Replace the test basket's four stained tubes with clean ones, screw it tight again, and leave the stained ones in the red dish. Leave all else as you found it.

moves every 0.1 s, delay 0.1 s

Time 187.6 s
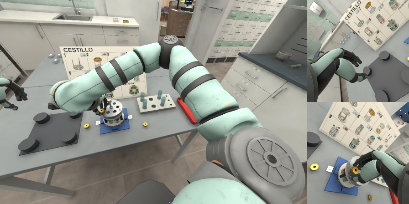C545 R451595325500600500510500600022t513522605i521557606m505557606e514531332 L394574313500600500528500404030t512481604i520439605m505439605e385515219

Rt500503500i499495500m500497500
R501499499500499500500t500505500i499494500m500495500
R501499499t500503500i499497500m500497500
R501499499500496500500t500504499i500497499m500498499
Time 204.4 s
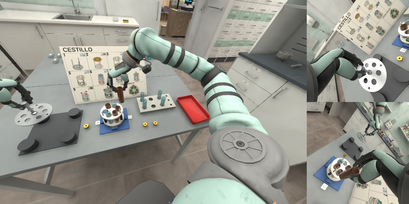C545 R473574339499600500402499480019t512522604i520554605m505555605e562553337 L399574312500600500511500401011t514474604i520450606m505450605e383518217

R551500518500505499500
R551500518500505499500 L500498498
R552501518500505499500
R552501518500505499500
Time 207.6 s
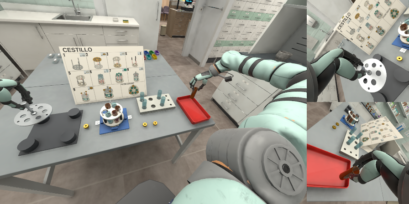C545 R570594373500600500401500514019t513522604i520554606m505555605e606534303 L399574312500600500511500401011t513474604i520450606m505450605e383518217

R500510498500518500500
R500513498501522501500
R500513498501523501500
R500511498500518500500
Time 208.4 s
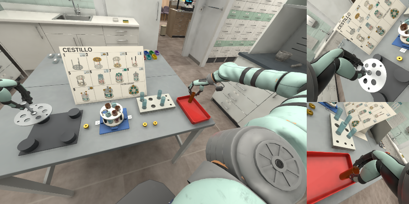C545 R570604373500600500415500552019t513522604i520554606m505555605e609535297 L399574312500600500511500401011t513474604i520450606m505450605e383518217

R500499499500500500500
hold
hold
Rt501506499i500496499
Rt500502500i500499500m500499500
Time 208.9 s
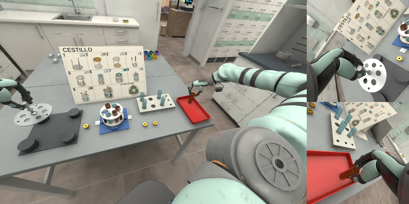C545 R570605373500600500415500552019t513522604i520554606m505555605e609535297 L399574312500600500511500401011t513474604i520450606m505450605e383518217

Rt500499500i500501500m500501500
Rt500499500i500502500m500502500
Rt500498500i500502500m500502500
Rt500498500i500503500m500503500
Rt500495500i499507500m500506500
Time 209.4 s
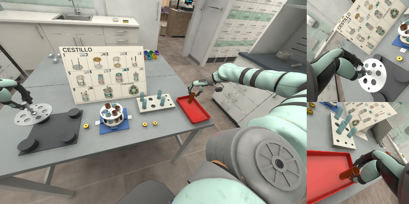C545 R570605373500600500415500552024t513520604i521556606m505557605e609535297 L399574312500600500511500401011t513474604i520450606m505450605e383518217

Ri499507500m500506500
hold
hold
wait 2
R500497498
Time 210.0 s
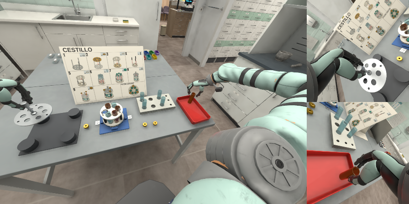C545 R570605373500600500415500552035t512515604i520563606m505563605e609535297 L399574312500600500511500401011t513474604i520450606m505450605e383518217

R500488498
R497478498
R486476499500497500500
R472478500500493500500
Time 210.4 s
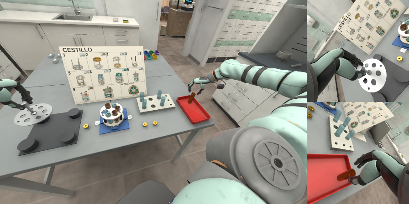C545 R569599373500600500415500552035t512515604i520563606m505563605e610535296 L399574312500600500511500401011t513474604i520450606m505450605e383518217

R458486500500491500500
R450495501500489500500
R447498501500488500500
R447498500500488500500 Lm500503499
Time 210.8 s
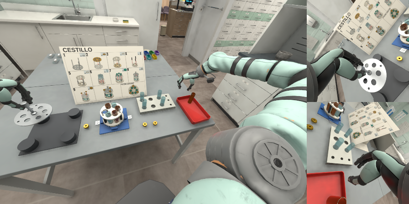C545 R550595375500600500408501539035t512515604i520563606m505563605e605532303 L399574312500600500511500401011t513474604i520450606m505450605e383518217

R447498500500488501500
R448498500501489501500
R453501499501489501500
R461505499500491501500
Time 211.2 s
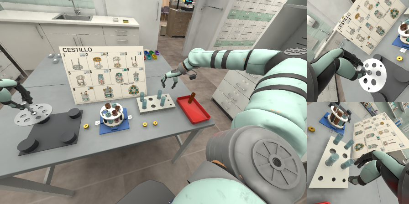C545 R527595376500600500402500522035t512515604i520563606m505563605e593528316 L399574312500600500511500401011t513474604i520450606m505450605e383518217

R477512499500495500500e482505516
R492517499
R500516498
R501512498
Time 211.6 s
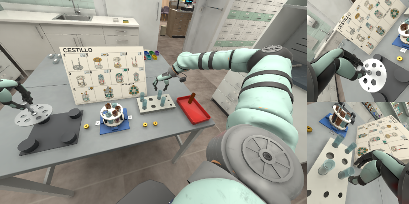C545 R519602376501600499401501515035t513515604i520563606m505563605e586529323 L399574312500600500511500401011t513474604i520450606m505450605e383518217

hold
R500500499
hold
hold
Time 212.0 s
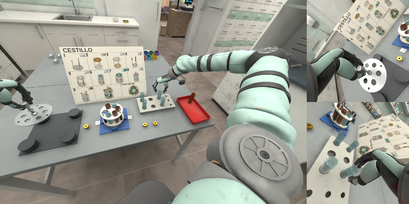C545 R519605376500600500401500515035t513515604i520563606m505563605e585530324 L399574312500600500511500401011t513474604i520450606m505450605e383518217

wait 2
R500498496t500505500i500493499m500495500
R500498494
R500498495t500505500i500494500m500495500
Rt500504500i500496500m500495500
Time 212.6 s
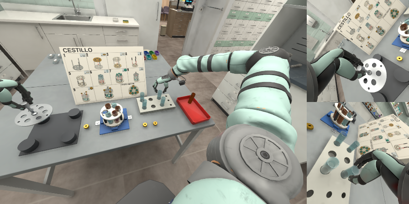C545 R519605375500600500401500515028t513519604i520558605m505560605e585530324 L399574312500600500511500401011t513474604i520450606m505450605e383518217

Rt500504500i500495500m500495500
Rt500504500i500497500m500495500
Rt500499500i500500499m500495500
Rt500504499i500498499m500499499
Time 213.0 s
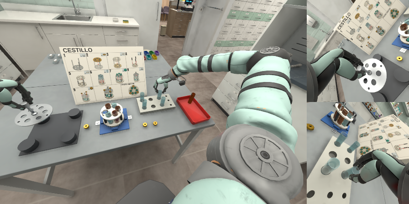C545 R519605375500600500401500515021t513521605i520555606m505555605e586530324 L399574312500600500511500401011t513474604i520450606m505450605e383518217

Rt501509498i499495499m500498499
Rt501511497m500498498
Rt501509498
Rt501509498i500494499m500496499
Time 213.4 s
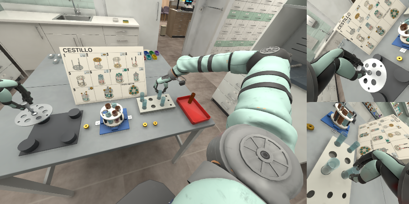C545 R519605375500600500401500515019t513522604i520554605m505554605e585530324 L399574312500600500511500401011t513474604i520450606m505450605e383518217

hold
Rt500509498i499494498m500495499
R500496498
R500489498t500510498
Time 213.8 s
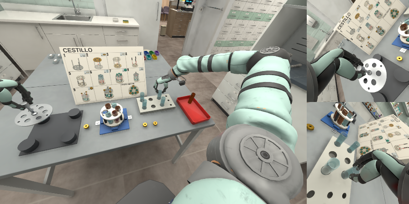C545 R519605375500600500401500515019t513522604i521554606m505554605e586530324 L399574312500600500511500401011t513474604i520450606m505450605e383518217

R500480499m500496498
R500473499t501511497
R500467498
R500459498
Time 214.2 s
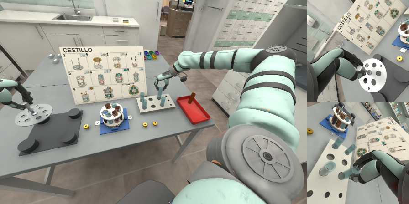C545 R519598375500600500401500515019t512522604i520554605m505554605e587529322 L399574312500600500511500401011t513474604i520450606m505450605e383518217

R499454497t501511497i499494498m500495498
R490456491500498501500t501512497i499493498
R479462484500496503500 Lt502490497
R468478477499494504500
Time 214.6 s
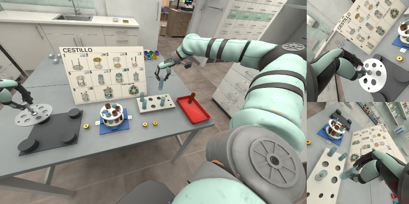C545 R517580374499600500401499514018t513523604i520554605m506554605e589526319 L399574312500600500511500401011t513474604i520450606m505450605e383518217

R461492472499492504500e486493508
R458498470500492505500e483492509
R458499470500492506500
R458499469499492506500
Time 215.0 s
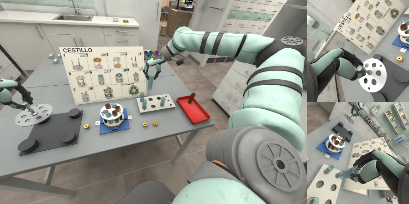C545 R501574363493600499400493503018t513523604i520554605m506554605e585523321 L399574312500600500511500401011t513474604i520450606m505450605e383518217

R458499469499492505500
R457499469500492506500
R457500469500492506500
R458500469499492505500e470499513
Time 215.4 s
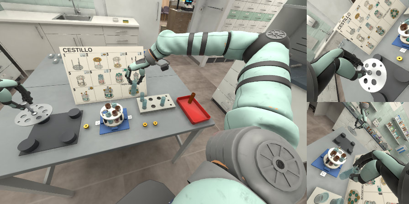C545 R481574350486599498401486491018t513523604i520554605m506554605e576521326 L399574312500600500511500401011t513474604i520450606m505450605e383518217

R458499470499492506500e469502513
R461499472500492506500
R465499474500493505500
R473499480500495504500e477509509
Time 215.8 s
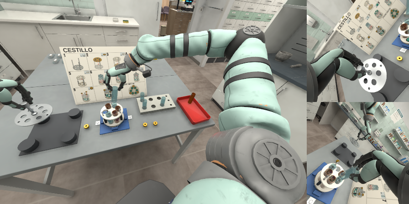C545 R463575338479598495405479479018t513523604i520554605m506554605e564522332 L399574312500600500511500401011t513474604i520450606m505450605e383518217

R483499486499497503500e485511507
R492499493500498502500e492507504
R498499497
R501498498500500501500
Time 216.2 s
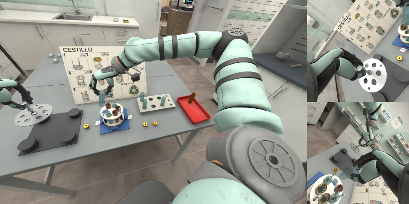C545 R454575332476597493407475474018t513523604i520554605m506554605e557524334 L399574312500600500511500401011t513474604i520450606m505450605e384518217

hold
R500500499
R500508500
R501516499500500499500
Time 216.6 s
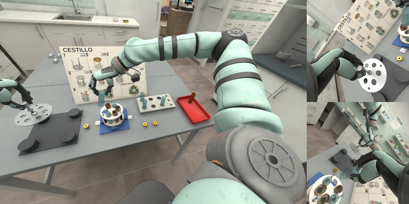C545 R454575332475597493407474474018t513523604i520554605m506554605e557524334 L399574312500600500511500401011t513474604i520450606m505450605e383518217

R501519499
R500517499499500499500
R500512498
R501507498
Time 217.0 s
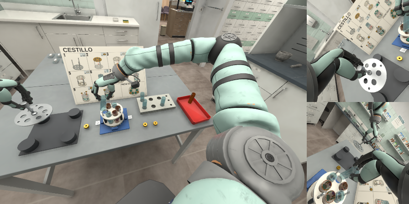C545 R454583332476597492407475474018t513523604i520554605m506554605e556528336 L399574312500600500511500401011t513474604i520450606m505450605e383518217

R501503499t502512497
R501501499
R503499499
R505499500
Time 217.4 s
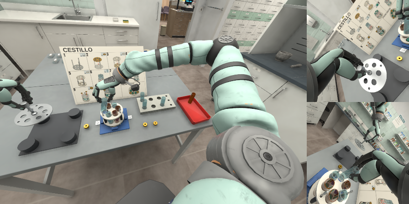C545 R454586332477597492407475474018t513523604i520554605m506554605e556529336 L399574312500600500511500401011t513474604i520450606m505450605e383518217

R505499500
hold
R500498498501500497500
R496498498502500493500e484488499
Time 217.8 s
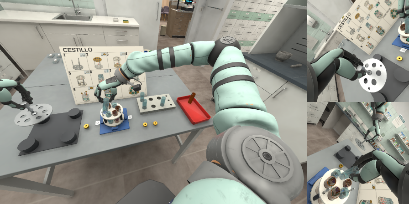C545 R456586332477597492407475474018t513523604i520554605m506554605e557529336 L399574312500600500511500401011t513474604i520450606m505450605e383518217

R493498497503500491500e478484498
R492498496504500490500
R493499496504500490500
R493499497503500491500
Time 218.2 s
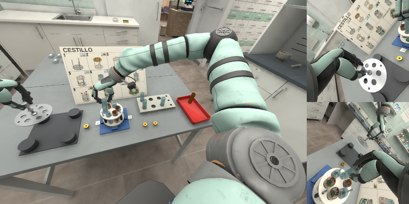C545 R453586332489599496404488473018t513523604i520554605m506554605e549523335 L399574312500600500511500401011t513474604i520450606m505450605e383518217

R495501497502500493500
R496502497501500496500
hold
R500499499501500500500
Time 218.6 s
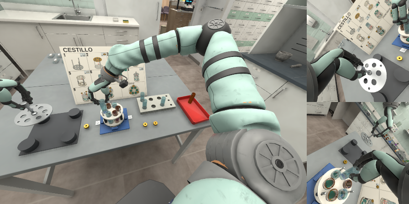C545 R451587331500600498404499473018t513523604i520554605m506554605e542520334 L399574312500600500511500401011t513474604i520450606m505450605e384518217

Lt500491497i499507497m500504498
hold
hold
hold
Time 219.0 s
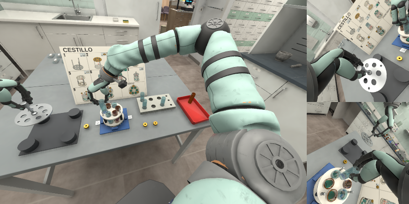C545 R451587331500600499404500473018t513523604i520554605m506554605e542520334 L399574312500600500511500401011t513474604i520451605m505450605e383518217

R502499499
hold
hold
hold
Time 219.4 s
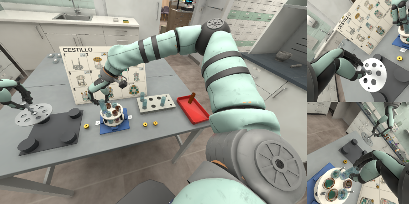C545 R451587331500600499404500473018t513523604i520554605m506554605e542520334 L399574312500600500511500401011t513474604i520451605m505450605e383518217

R501509499
R501519499
R501522499 Lt502490497i499506498
R501519499
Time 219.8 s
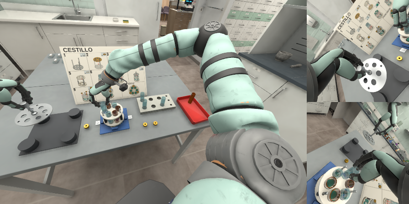C545 R451592331500600499404500473018t513523604i520554605m506554605e541522335 L399574312500600500511500401011t513474604i520451605m505450605e383518217

R501513498
R501507498e495504501
R501505499e496501500
R501505499e495504501
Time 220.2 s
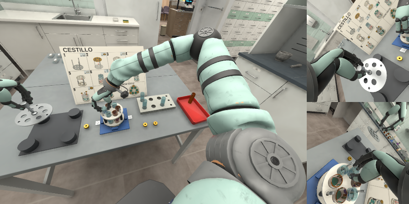C545 R451599331500600499404500473018t513523604i520554605m506554605e540525336 L399574312500600500511500401011t513474604i520451605m505450605e383518217

hold
hold
hold
Rt500512497i499492498
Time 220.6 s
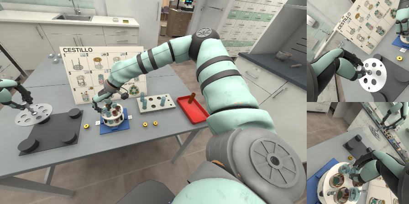C545 R451601331500600499404500473018t513523604i520554605m506554605e539525336 L399574312500600500511500401011t513474604i520451605m505450605e383518217

Rt500509498i499494498m500497499
Rt500503500i500498500m500499500
Rt501500500i500501500m500501500
Rt501499500i500502500m500501500
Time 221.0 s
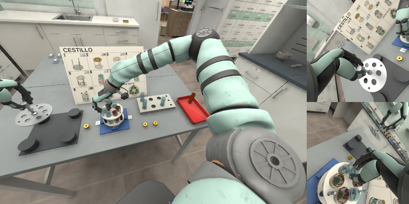C545 R451601331500600499404500473019t513522605i520554605m506554605e539525336 L399574312500600500511500401011t513474604i520451605m505450605e383518217

Rt500499500i500502500m500502500
Rt500498500i500502500m500503500
Rt500495500i500506500m500506500
hold
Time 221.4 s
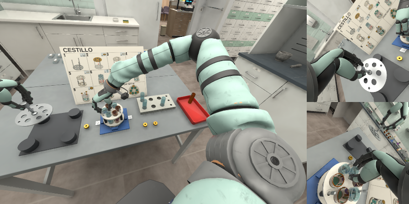C545 R451601331500600499404500473024t513520605i521557605m506557605e539525336 L399574312500600500511500401011t513474604i520451605m505450605e383518217

Ri499504500m500504500
Rt499499500
R501497499
R501490499
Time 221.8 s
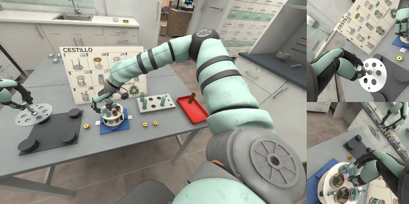C545 R451600331500600499404500473033t513516605i520562605m506562605e539525336 L399574312500600500511500401011t513474604i520451605m505450605e383518217

R501482499
R506474500501500500500
R513471502
R525481506
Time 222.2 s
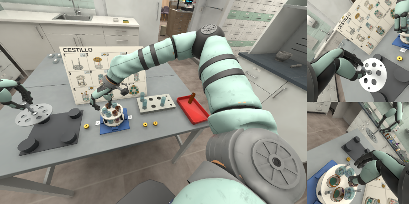C545 R452594331500600500404500473033t513516605i520562605m506562605e542522335 L399574312500600500511500401011t513474604i520451605m505450605e384518217

R534495509
R529509508e520505500
R517518504e508508502
R507519501e498511504
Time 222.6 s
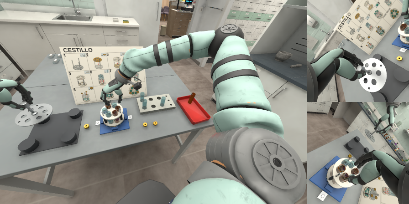C545 R463591335499600500404499473033t513516605i520562605m506562605e553522334 L399574312500600500511500401011t513474604i520451605m505450605e383518217

R502518500
R500514499
R500510498
hold
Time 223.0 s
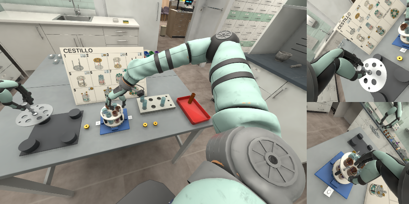C545 R465600335500600499404500473033t513516605i520562605m506562605e553526336 L399575312500600500511500401011t513474604i520451605m505450605e383518217

R501500499
hold
hold
Rt500504500i500497500m500497500
Rt500506500i500495500m500495500
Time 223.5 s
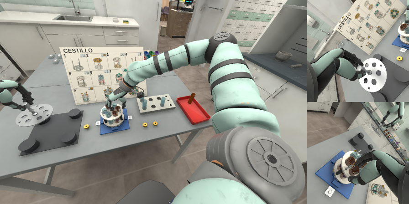C545 R465601335500600500404500473033t513516605i520562605m506562605e553527336 L399575312500600500511500401011t513474604i520451605m505450605e383518217

Rt500506500i500495500m500495500
Rt500506500i500494500m500495500
Rt500505500i500494500m500495500
Rt500500499i500499500m500495500
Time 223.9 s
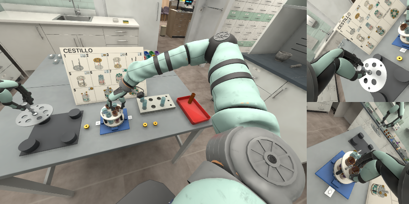C545 R465601335500600500404500473021t513522605i520556606m506556605e553527336 L399575312500600500511500401011t513474604i520451605m505450605e383518217

Rt500504499i500498499m500499499
Rt501509498i500496499m499498499
hold
Rt501507498i499497499m500498499
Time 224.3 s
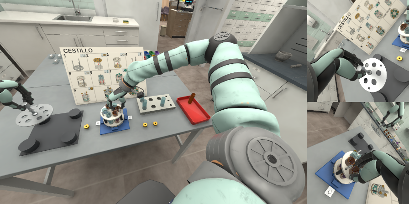C545 R465601335500600500404500473020t513523605i520555606m505555605e553527336 L399575312500600500511500401011t513474604i520451605m505450605e383518217

Ri499496499
hold
hold
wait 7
R501493499
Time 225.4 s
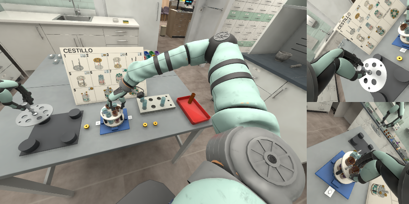C545 R465601335500600500404500473020t513523604i520556606m506556605e553527336 L399575312500600500511500401011t513474604i520451605m505450605e383518217

R501486499
R501479498
R501473498
R500464499
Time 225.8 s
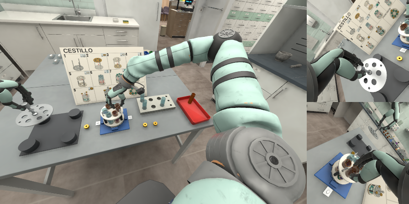C545 R465595335500600500404500473020t513523604i520556606m506556605e554525335 L399575312500600500511500401011t513474604i520451605m505450605e383518217

R502459499e506485493
R507458500500501500500e509483491
R515463503500503500500
R531478507500507500500i499495499m500497499
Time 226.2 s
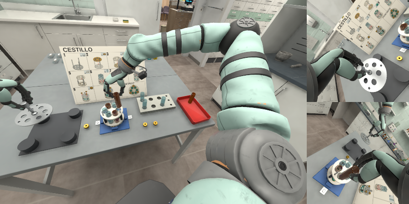C545 R468577336500600500403500474020t513523604i520556606m506556605e559518331 L399574312500600500511500401011t513474604i520451605m505450605e384518217

R546493510500511499500t501508499
R553499512500512499500
R554500512500512500500t501508498i499495498
R553500512500512500500
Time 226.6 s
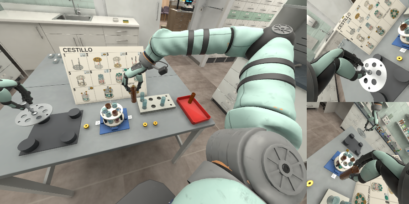C545 R487574340499600500400499490020t513523605i520556606m506555605e576518325 L399574312500600500511500401011t513474604i520451605m505450605e383518217

R552501512500513499500
R552501511500513498500
R552500511499512499500
R553500512499512499500
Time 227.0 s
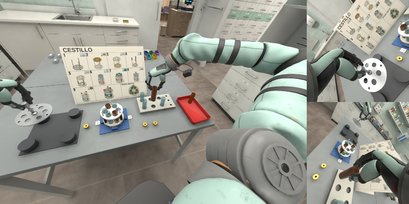C545 R510575345499600500400499509019t513523604i520556605m506555605e596526313 L399574312500600500511500401011t513474604i520451605m505450605e383518217

R553500512500512499500e526520471
R553500512500513499500
R553500512500513499500
R553500512500512499500
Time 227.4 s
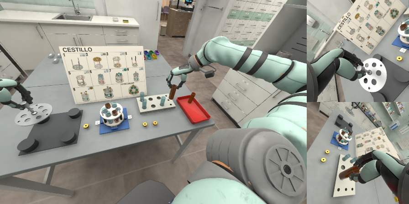C545 R533575351499600500404499528019t513523604i520556605m506555605e608534298 L399574312500600500511500401011t513474604i520451605m505450605e383518217

R552500512500512499500e512511476
R552500512500513498500e509511480
R552501512500513498500e507509482
R551507512500514499500e506508483
